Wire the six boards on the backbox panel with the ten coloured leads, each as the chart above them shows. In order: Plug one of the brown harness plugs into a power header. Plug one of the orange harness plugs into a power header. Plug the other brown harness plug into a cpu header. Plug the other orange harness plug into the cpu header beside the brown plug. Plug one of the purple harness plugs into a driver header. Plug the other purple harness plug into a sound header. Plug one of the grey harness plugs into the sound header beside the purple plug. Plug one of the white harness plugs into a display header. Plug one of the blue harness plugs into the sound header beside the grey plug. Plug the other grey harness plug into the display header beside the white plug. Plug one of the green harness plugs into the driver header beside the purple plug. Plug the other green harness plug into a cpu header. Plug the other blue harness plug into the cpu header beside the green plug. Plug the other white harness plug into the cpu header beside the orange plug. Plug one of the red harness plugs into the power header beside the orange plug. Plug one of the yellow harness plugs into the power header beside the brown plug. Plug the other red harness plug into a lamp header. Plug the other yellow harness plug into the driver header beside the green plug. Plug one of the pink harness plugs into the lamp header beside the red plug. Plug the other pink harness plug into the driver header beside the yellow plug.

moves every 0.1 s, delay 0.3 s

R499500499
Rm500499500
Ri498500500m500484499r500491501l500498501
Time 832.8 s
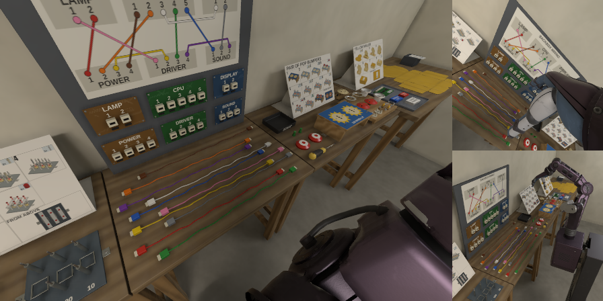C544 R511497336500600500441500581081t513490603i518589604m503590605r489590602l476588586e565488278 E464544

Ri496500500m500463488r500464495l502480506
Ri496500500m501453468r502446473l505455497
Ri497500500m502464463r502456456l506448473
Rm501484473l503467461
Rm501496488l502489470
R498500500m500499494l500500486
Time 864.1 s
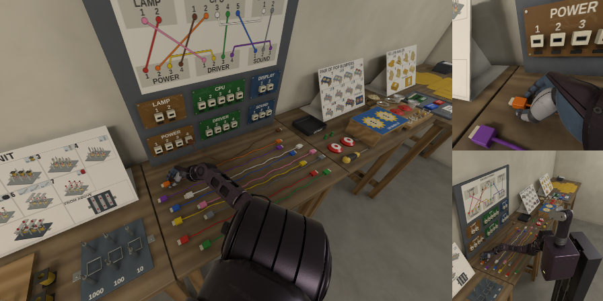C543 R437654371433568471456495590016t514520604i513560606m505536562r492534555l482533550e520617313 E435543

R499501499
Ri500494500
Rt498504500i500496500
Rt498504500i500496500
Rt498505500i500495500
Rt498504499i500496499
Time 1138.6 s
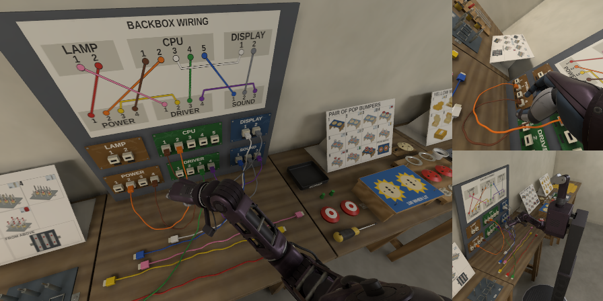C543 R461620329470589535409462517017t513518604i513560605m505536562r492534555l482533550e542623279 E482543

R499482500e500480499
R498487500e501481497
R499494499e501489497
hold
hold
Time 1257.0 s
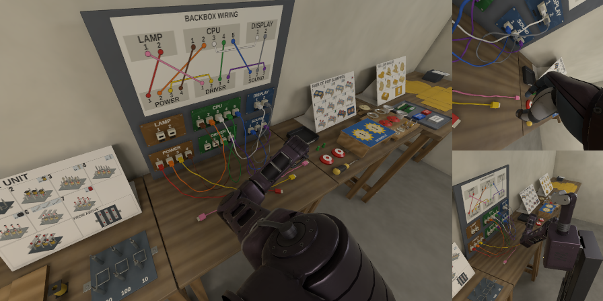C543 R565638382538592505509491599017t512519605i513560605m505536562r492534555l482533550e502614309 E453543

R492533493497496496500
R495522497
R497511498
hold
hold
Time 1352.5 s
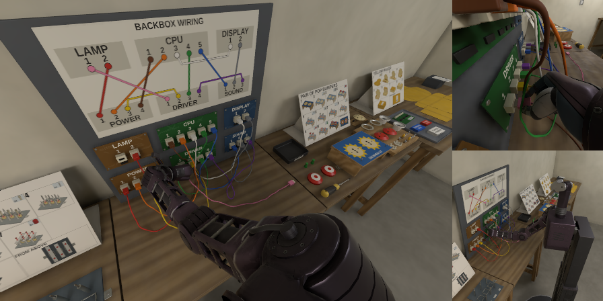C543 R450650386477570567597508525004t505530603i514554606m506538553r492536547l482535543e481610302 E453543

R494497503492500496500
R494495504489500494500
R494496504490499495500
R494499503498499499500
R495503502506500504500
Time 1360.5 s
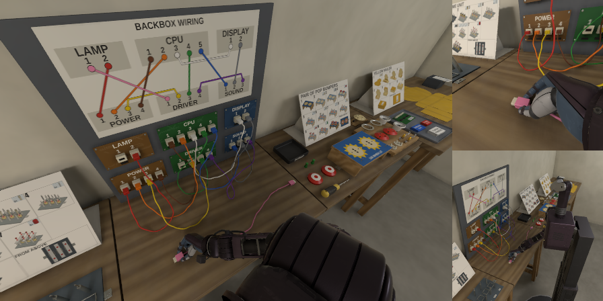C543 R457674308440571463446498584008t511525605i513553607m506538553r492536547l482535543e555615295 E453543

Rt500487499i500510498m500498503r500498502l500500502
Rt501487499i501508498m500499506r500499503l500499503
Rt501488499i501504499m500500506r500498505l500498505
Rm500500505r500499504
Rt501498499m499500504r500500503l500500503
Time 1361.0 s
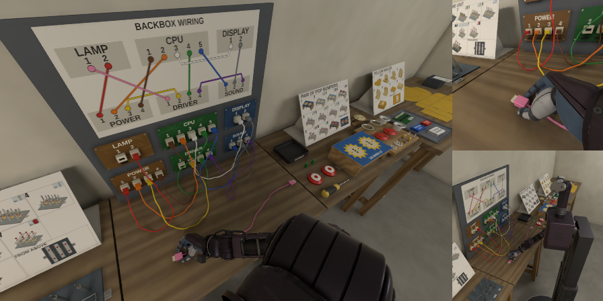C543 R457674308440572463446498584020t512517605i512563605m506536556r492535549l482534545e556615295 E453543

Rt501504500i500499500r500500502l501500501
Rr500500502l501500501
Rt500505501
Rl500500501
hold
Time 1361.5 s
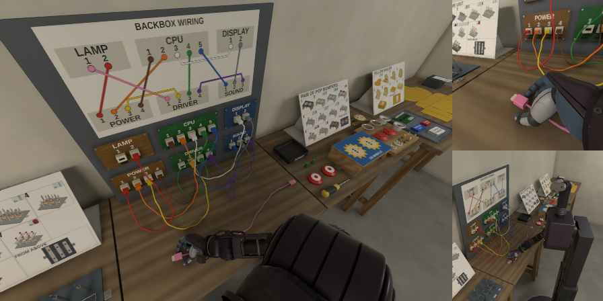C543 R458674308440572464446498584022t513515604i513563605m505536562r492534554l482533549e556615295 E453543

hold
R499499499
R499495499
R500489500
R505483504499500501500
R511480507499500502500
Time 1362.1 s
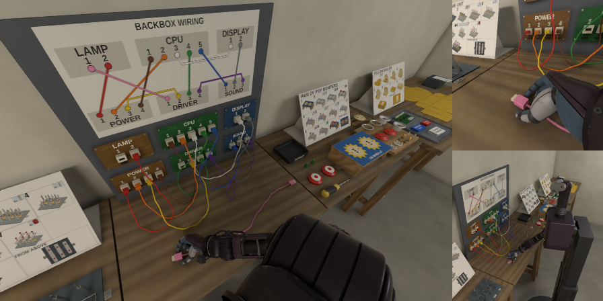C543 R457674308440572464446498584020t513517605i513563605m505536562r492534555l482533550e556615295 E453543

R516483510498500503500
R518489510498500503500
R511494506
R503498502
hold
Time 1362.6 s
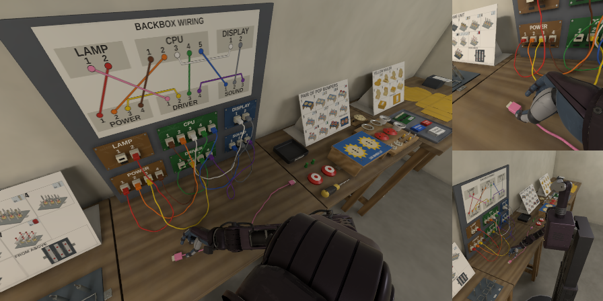C543 R464665312438569462447499584020t513517605i513563605m505536562r492534555l482533550e563607299 E453543

hold
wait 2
R499501500
hold
hold
R499500500
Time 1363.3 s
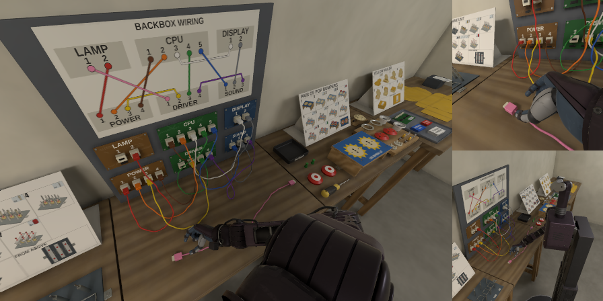C543 R465665313438568462446498584020t513517605i513563605m505536562r492534555l482533550e564607299 E453543

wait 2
R499500498500502500500t500506499i500495499
R499500497500504500500t500502500i500497500
R500500496500508500500t500506499i500494499
R501500495500511501500t500499500i500501500e503512470
R502500494501513500500i500501500e502514464
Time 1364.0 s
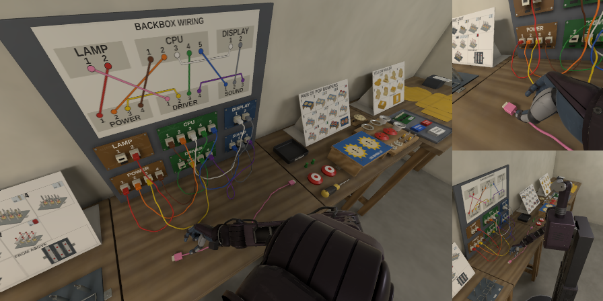C543 R465665312437568463448499585017t513519604i513561605m505536562r492534555l482533550e564608297 E453543

R501500495501513500500e500514463
R501500497501510500500
R500501498500506500500
R499500499500503500500
hold
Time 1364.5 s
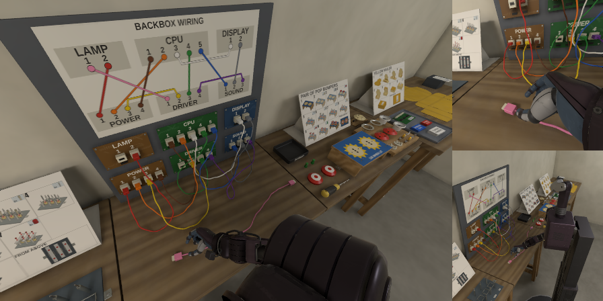C543 R466665311430568477467498594016t513519604i513560605m505536562r492534555l482533550e565614281 E453543

hold
R493504498500501500500
R487508496
R482511494501502500500
R479514494
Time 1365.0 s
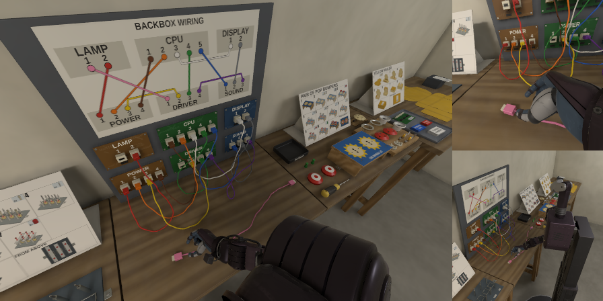C543 R466665311429568480470497596017t513519604i513560605m505536562r492534555l482533550e563616277 E453543

R484515495501501500500
R492515498
R498512499
R499508500
R499504500
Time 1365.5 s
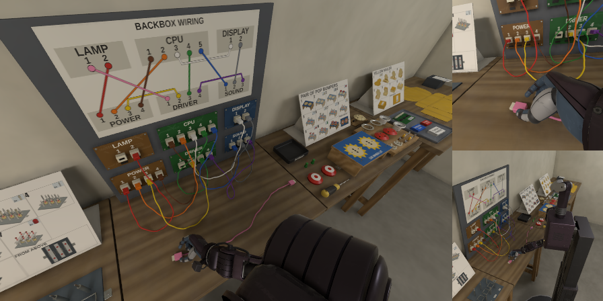C543 R458672308429568483473496596017t513519604i513560605m505536562r492534555l482533550e554622272 E453543

hold
Rt499504500i500497500
hold
hold
R499501500t498504500i499497500
Rt498504500i499497500
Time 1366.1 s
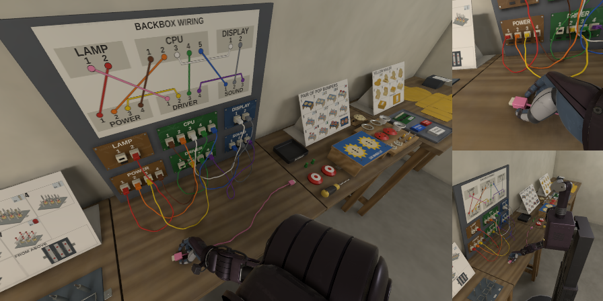C543 R457675308429568483473496596015t514520604i513559605m505536562r492534555l482533550e553623271 E453543

Ri499497500
Rt498504500i500496500
Rt498505500i500496500
Rt498503500i500497500
Rt499507498i501494499
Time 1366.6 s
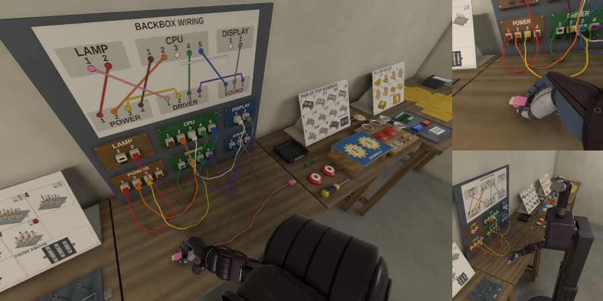C543 R457675308429568483473496596009t515524605i512555605m505536562r492534555l482533550e553623271 E453543

Rt499513495i502488496m500500498r500500498l500500498
Rt500518493i503483494m501500497l501500498
Rr500500498
Rt499513496i502488496m500500497r500500498l501501498
Rt499508498i501492498r500500498
Rm500500497r500500498l500500498
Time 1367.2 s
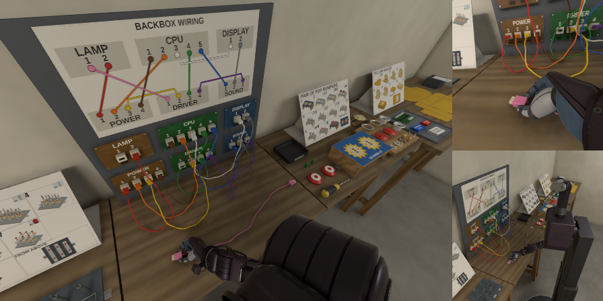C543 R457675308429568483473496596006t515526604i513553605m505536560r492534553l482533548e553623271 E453543

Rr500500498l500500498
R499500499t499510497i501490497m500500497r500500498
R499496499t499511497i502489497r500500498l500500498
R499491500500501500500r500500498l500501498
R500482501500504500500t500512497m500501499r500501498
R502473501500507500500i501488496m500501499
R504467501499512499500e506497483
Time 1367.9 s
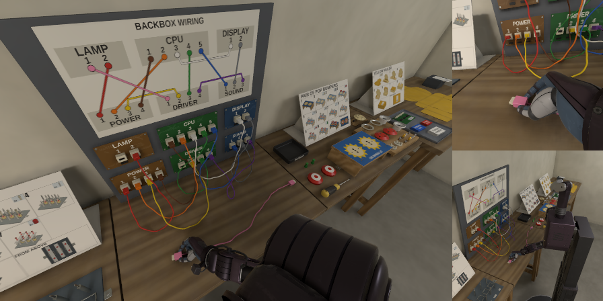C543 R457673308429568483473496596007t514526604i513554605m505536554r492534549l482534544e554622271 E453543

R506464502499516499500e501499476
R506465505500518499500t501514495i502486495r499501499e494502472
R505470510500519499500t502517494i503484494e487505474
R502478518499519499500t502520493i503482493e483507489
R499487526499519499500t503522492i504480492e481509507
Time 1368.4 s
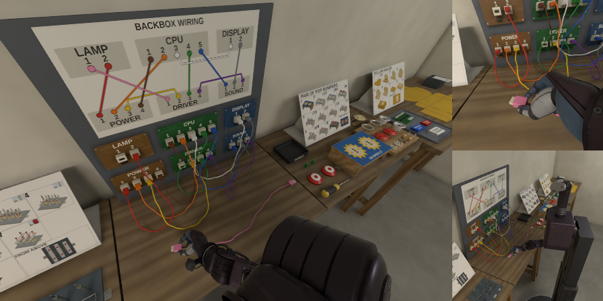C543 R460656311427569499496497600007t514526605i513553605m505537553r492535548l482535543e555622261 E453543

R497494534499519499500t502519493i503482493m500501499e478510519
R496498538500519499500t501511497i501489497l500501499e475510523
R495499538500519499500e472509523
R495499538500520499500t501514496i502486496e470508524
R495499538499520499500t502516494i503483494e467506521
